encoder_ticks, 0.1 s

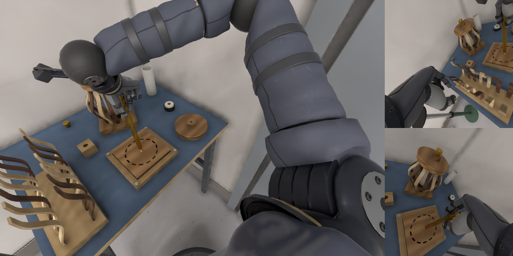R joints 120 27 -112 109 -101 90 -66, 532 -127 238, -1 0 -100, 80 -60 0, 8, tips 15 35 124, 24 58 125, 7 57 125, -10 43 56, -22 42 51. L joints 90 59 -60 119 80 -87 39, 490 211 311, 0 0 -100, -95 32 0, 11, tips 15 -29 124, 15 -65 125, 6 -44 74, -10 -40 66, -22 -39 60. Torso joints 659. Base. Camera 113 -49 570, 53 -42 -73, -62 -79 0
3414,2358,772,3284,902,3072,1301,8,15,35,124,24,58,125,7,57,125,-10,43,56,-22,42,51,3067,2721,1361,3406,2958,1054,2497,11,15,-29,124,15,-65,125,6,-44,74,-10,-40,66,-22,-39,60,659,0,0,2048

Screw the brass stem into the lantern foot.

3412,2357,770,3287,898,3072,1306,0,17,46,121,23,53,123,6,52,122,-10,43,56,-21,41,52,3067,2721,1362,3407,2958,1054,2497,11,15,-29,124,15,-66,125,6,-44,74,-10,-40,66,-21,-39,60,659,0,0,2048
